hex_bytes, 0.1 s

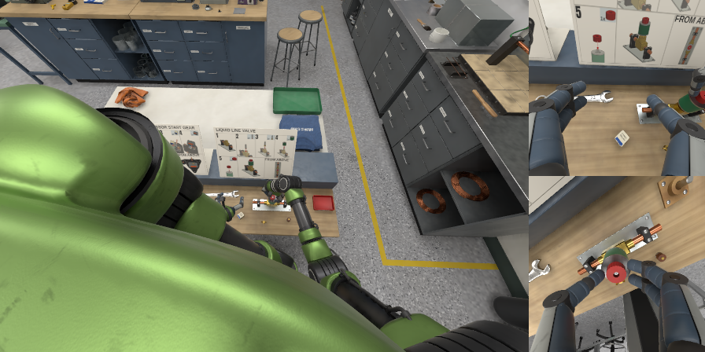R 45 887 324, 1 100 -2, 89 -2 -45, 32, tips 0 -26 145, 12 23 147, -12 23 146. L -164 835 300, 10 58 81, 99 0 -12, 85, tips 0 52 146, 12 -50 147, -12 -50 147. Base. Head 29 63. Camera 1818, 0 89 45, 100 0 0

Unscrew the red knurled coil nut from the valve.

8037F97F88117E694CCF280080E8008007EB8008007F3800800800800800800800538800800800800800800800800800800800800800800
